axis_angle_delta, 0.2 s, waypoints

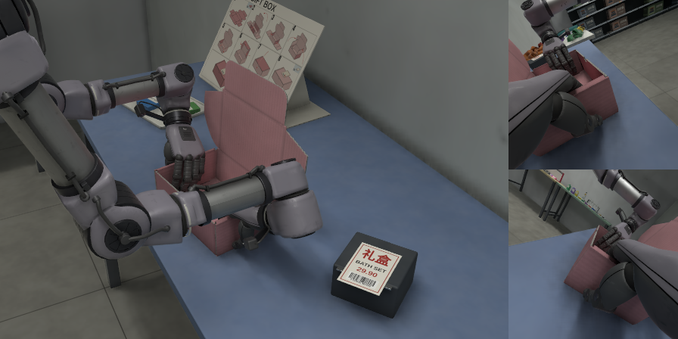R 424 -103 22, -7 34 -94, -10 93 34, 11, tips 16 34 123, 22 59 124, 5 60 124, -12 62 121, -32 66 109. L 403 127 22, -29 -15 -94, 2 99 -16, 3, tips 17 -40 123, 21 -59 126, 5 -58 124, -12 -56 121, -30 -55 109. Base. Camera -36 -939 802, 44 72 -54, 85 -52 0

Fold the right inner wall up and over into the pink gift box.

right position: 0.1 -0.3 -0.1; rotation: 0.95 0.17 -0.28 4.2; gripper: 0.0; thumb: 0.2 2.5 -0.9; index: -0.1 -1.3 -0.5; middle: 0.0 -0.3 -0.2; ring: 0.0 -0.2 0.0; little: 0.0 -0.2 0.0
left position: -0.6 0.1 -0.5; rotation: 0.07 1.00 -0.07 3.1; gripper: 0.0; thumb: 0.2 -2.8 -1.4; index: -0.1 1.9 -0.8; middle: 0.0 0.6 -0.3; ring: 0.0 0.1 0.0; little: -0.1 0.0 0.0
base: 0.0 0.0 0.0
